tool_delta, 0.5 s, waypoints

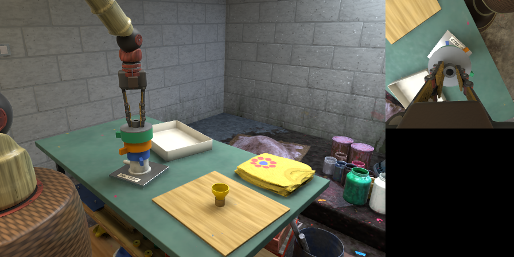R -208 325 988, 0 100 0, -97 0 -22, 29. Camera 539, 0 34 94, 100 1 0

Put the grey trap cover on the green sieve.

R500500501500500500518
